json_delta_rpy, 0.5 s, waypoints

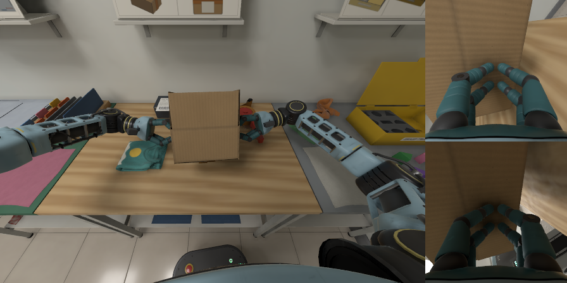R 489 -154 144, -6 97 -22, -55 -22 -81, 5, tips 19 -11 132, 19 10 131, -19 11 131, -19 -11 132. L 507 69 144, -22 -95 -22, -51 31 -81, 5, tips 19 10 131, 19 -11 132, -19 -11 132, -19 10 131. Base. Head -9 49. Camera 132 -12 516, 65 -10 -75, -15 -99 0

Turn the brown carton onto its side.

{"right": {"position": {"x": 16.5, "y": 12.0, "z": 12.2}, "rotation": {"roll": 3.4, "pitch": 17.3, "yaw": 0.3}, "grip": 0.08, "thumb": {"thumb_x": 0.0, "thumb_y": -4.1, "thumb_z": 1.0}, "index": {"index_x": 0.0, "index_y": -0.1, "index_z": 0.0}, "middle": {"middle_x": 0.0, "middle_y": 0.4, "middle_z": -0.8}, "ring": {"ring_x": 0.0, "ring_y": -9.0, "ring_z": 3.0}}, "left": {"position": {"x": 9.2, "y": -1.1, "z": 12.9}, "rotation": {"roll": -0.7, "pitch": 17.7, "yaw": 3.6}, "grip": 0.12, "thumb": {"thumb_x": 0.0, "thumb_y": 0.2, "thumb_z": 0.1}, "index": {"index_x": 0.0, "index_y": -8.5, "index_z": 2.5}, "middle": {"middle_x": 0.0, "middle_y": -10.2, "middle_z": 2.0}, "ring": {"ring_x": 0.0, "ring_y": -0.1, "ring_z": 0.5}}, "base": {"forward": 0.1, "left": 0.0, "turn_left": 0.0}}
